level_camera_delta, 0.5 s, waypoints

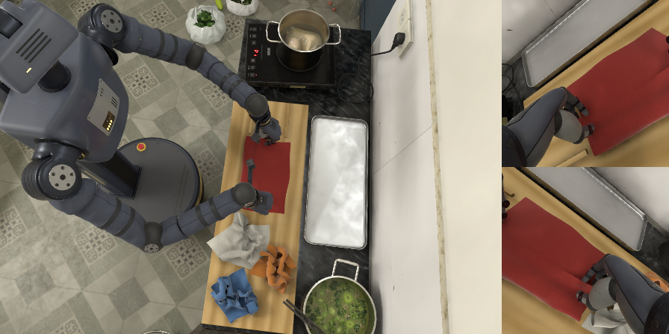R 25 1222 272, -33 94 13, 94 34 -7, 9, tips 15 31 124, 15 65 126, 7 44 75, -10 41 66, -21 39 60. L 56 1222 492, -35 94 -6, -93 -34 14, 8, tips 15 -31 124, 15 -64 126, 7 -44 74, -10 -40 66, -22 -39 60. Base. Camera 2007, 1 95 31, 100 -1 0

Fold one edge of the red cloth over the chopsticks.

R483472508498494484499t500499500i500497500m500500500r500500500l500500500 L479473491499506483499t500500500i500501500m500500500r500500500l501500500 B500500500
